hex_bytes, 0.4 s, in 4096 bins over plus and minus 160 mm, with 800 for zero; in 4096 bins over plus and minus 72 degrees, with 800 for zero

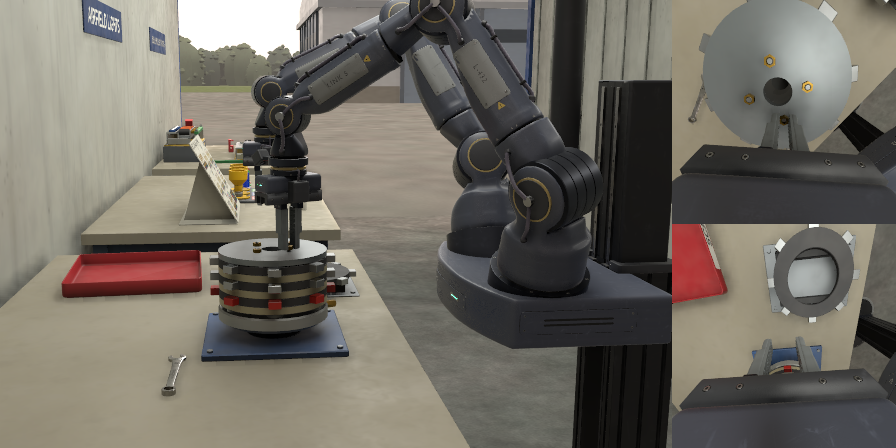R -138 250 1670, 0 100 0, 99 0 10, 33. L -83 286 1393, 0 100 0, 83 0 56, 12. Base. Camera 1289, 0 18 98, 100 0 0

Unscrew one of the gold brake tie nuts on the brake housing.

8047FF802800800800B2D8037FD7FF8018007D7C01800800800
